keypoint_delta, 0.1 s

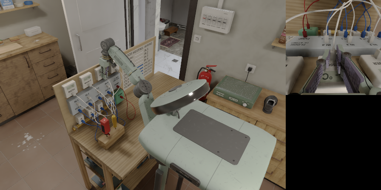R -261 766 1203, -18 98 5, -61 -7 -79, 15. Base. Camera 1919, 1 62 79, 100 -1 0

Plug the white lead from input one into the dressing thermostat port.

R501500501507501509492499490 B500500500
